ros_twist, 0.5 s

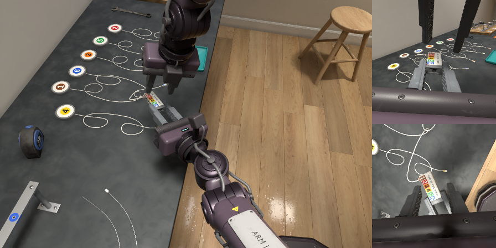R 562 -330 173, 27 -11 -96, -94 -26 -24, 42. L 561 -301 133, 61 -79 -7, -79 -59 -17, 24. Camera 485 140 649, 2 -61 -79, -100 -7 4

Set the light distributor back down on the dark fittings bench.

right_twist: {linear: {x: 0.002, y: 0.020, z: 0.003}, angular: {x: -0.32, y: -0.06, z: 0.52}}
right_gripper: {position: 0.042}
left_twist: {linear: {x: 0.000, y: 0.000, z: 0.000}, angular: {x: 0.00, y: 0.00, z: 0.00}}
left_gripper: {position: 0.000}
